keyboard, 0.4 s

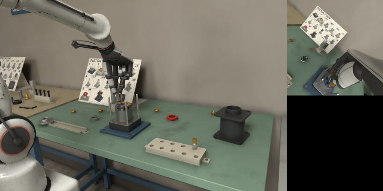R -133 241 954, 1 100 0, 36 0 93, 5, tips 21 52 176, 34 76 178, 9 80 178, -14 61 80, -31 60 72. Base. Camera 432, -2 28 96, 100 5 0

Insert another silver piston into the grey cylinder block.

> f5 w1 x5
